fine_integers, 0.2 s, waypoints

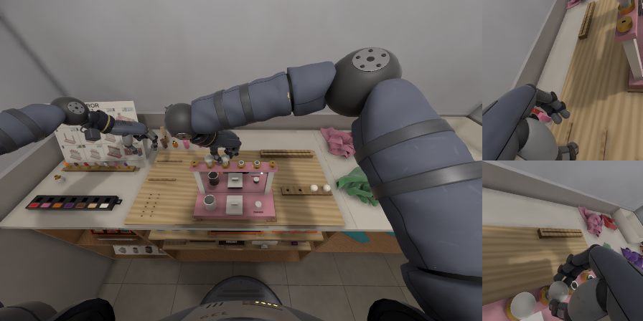R 493 54 1069, 0 0 -100, 70 -71 0, 22, tips 15 28 124, 24 65 125, 6 65 125, -10 43 56, -22 42 51. L 563 357 1034, 1 0 -100, -64 77 0, 35, tips 16 -22 124, 23 -72 125, 6 -72 125, -10 -40 66, -21 -39 59. Base. Head 0 48. Camera 129 0 1455, 67 0 -74, 0 -100 0
49262,5430,106904,29054,11933,55,2241,1451,2776,12423,2395,6506,12506,636,6528,12533,-1017,4280,5568,-2192,4170,5095,56311,35693,103415,-10666,29479,-27,3526,1563,-2176,12407,2346,-7219,12537,612,-7186,12517,-961,-4032,6568,-2112,-3901,5939,0,0,0,9,8373

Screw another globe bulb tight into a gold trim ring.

49380,5456,106887,29001,12059,51,2290,1351,2676,12423,2395,6606,12506,536,6627,12533,-1065,4215,5606,-2130,4094,5130,56334,35699,103388,-10667,29483,-26,3517,1547,-2222,12407,2344,-7224,12535,608,-7121,12523,-965,-4020,6510,-2136,-3945,5902,-1,1,0,11,8371
